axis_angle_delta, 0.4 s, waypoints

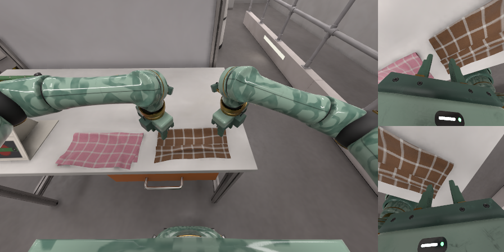R 459 -131 923, 11 -7 -99, 65 -75 12, 40. L 446 107 922, 11 5 -99, -63 -77 -11, 40. Base. Head 0 52. Camera 158 0 1326, 62 0 -79, 0 -100 0

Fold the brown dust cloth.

right position: 2.8 0.5 -0.7; rotation: 0.12 0.11 -0.99 26.2
left position: 2.9 -0.5 -0.6; rotation: -0.13 0.13 0.98 26.0
base: 0.0 0.0 0.0
